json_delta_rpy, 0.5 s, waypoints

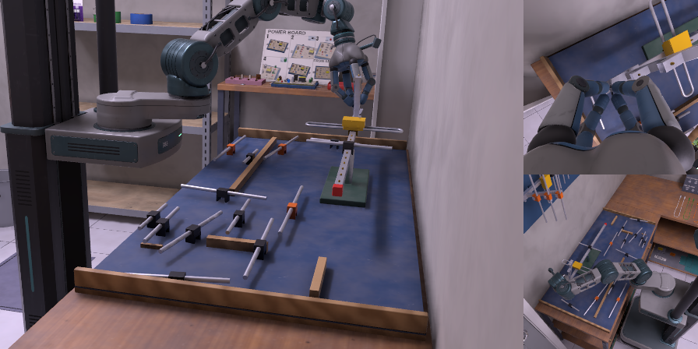R 633 269 170, 27 -32 -91, -93 -35 -15, 12, tips 0 -16 157, 16 0 157, 0 15 157, -17 0 157. Base. Camera 696 -1387 445, -18 94 -29, 98 20 3

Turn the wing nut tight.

{"arm": {"position": {"x": -1.4, "y": 1.0, "z": 6.3}, "rotation": {"roll": -6.2, "pitch": 18.9, "yaw": 42.5}, "grip": 0.11, "thumb": {"thumb_x": 0.0, "thumb_y": -1.6, "thumb_z": 1.0}, "index": {"index_x": 1.5, "index_y": 0.0, "index_z": 1.0}, "middle": {"middle_x": 0.0, "middle_y": 3.2, "middle_z": 0.2}, "ring": {"ring_x": -1.0, "ring_y": 0.0, "ring_z": -0.1}}}
